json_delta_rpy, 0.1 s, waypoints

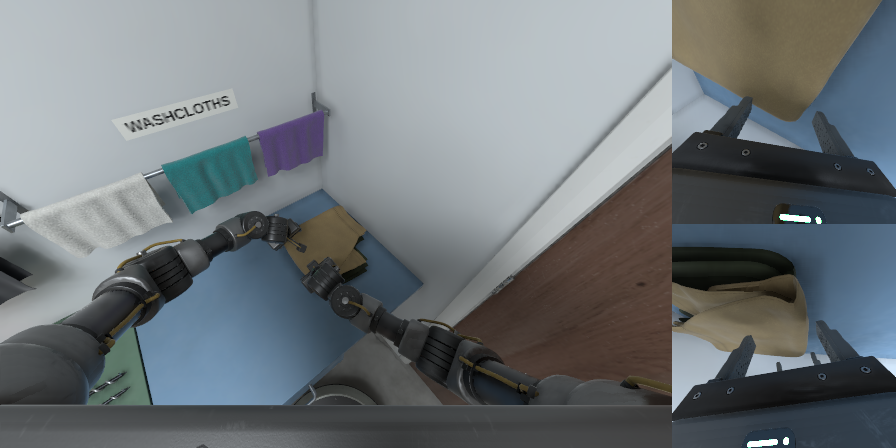R 531 69 883, 59 21 -78, -59 77 -24, 85. L 668 177 883, 50 -1 -86, -58 74 -34, 85. Base. Head 0 50. Camera 127 0 1620, 64 0 -77, 0 -100 0

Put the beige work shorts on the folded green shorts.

{"right": {"position": {"x": 1.8, "y": 0.8, "z": -3.1}, "grip": 0.82}, "left": {"position": {"x": 1.3, "y": -1.0, "z": -2.2}, "rotation": {"roll": 2.2, "pitch": 1.3, "yaw": 0.0}, "grip": 0.83}, "base": {"forward": 0.0, "left": 0.0, "turn_left": -0.1}, "head": {"pan": 0.5, "tilt": -0.4}}
